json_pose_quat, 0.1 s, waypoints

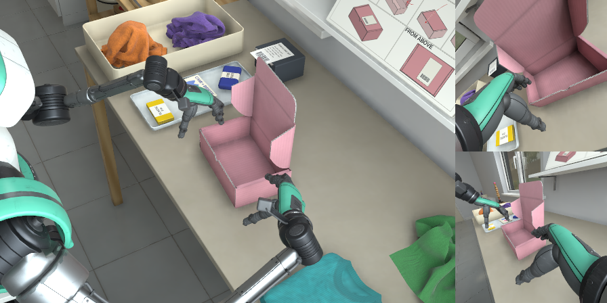R 555 -178 914, -24 71 -67, 82 51 25, 96, tips 15 -12 123, 21 105 124, 4 106 126, -12 107 122, -28 105 102. L 563 114 897, -1 -1 -100, -100 -2 1, 96, tips 15 9 124, 21 -102 125, 4 -103 126, -13 -103 122, -27 -101 104. Base. Camera 80 -850 1871, 36 61 -70, 87 -50 1
{"right": {"position": [0.555, -0.178, 0.914], "rotation": [0.287, -0.400, -0.821, -0.291], "gripper": 0.096, "thumb": [0.015, -0.012, 0.123], "index": [0.021, 0.105, 0.124], "middle": [0.004, 0.106, 0.126], "ring": [-0.012, 0.107, 0.122], "little": [-0.028, 0.105, 0.102]}, "left": {"position": [0.563, 0.114, 0.897], "rotation": [0.005, 0.714, -0.701, 0.000], "gripper": 0.096, "thumb": [0.015, 0.009, 0.124], "index": [0.021, -0.102, 0.125], "middle": [0.004, -0.103, 0.126], "ring": [-0.013, -0.103, 0.122], "little": [-0.027, -0.101, 0.104]}, "base": [0.000, 0.000, 0.000]}

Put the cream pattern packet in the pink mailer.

{"right": {"position": [0.555, -0.177, 0.914], "rotation": [0.280, -0.402, -0.822, -0.291], "gripper": 0.095, "index": [0.021, 0.105, 0.125], "middle": [0.004, 0.107, 0.125], "little": [-0.028, 0.104, 0.103]}, "left": {"position": [0.555, 0.217, 0.892], "rotation": [0.007, 0.722, -0.692, -0.002], "little": [-0.028, -0.102, 0.104]}, "base": [0.001, 0.000, 0.000]}
